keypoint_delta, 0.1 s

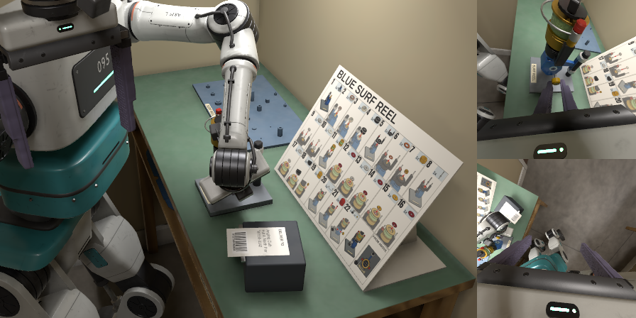R -199 352 560, 0 100 0, -78 0 -63, 128. L 8 682 895, 5 69 72, 87 -39 31, 20. Base. Camera 757, 1 56 83, 100 -1 0

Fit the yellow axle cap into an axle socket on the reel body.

R500500500 L500506503482508494516492506 B500500500
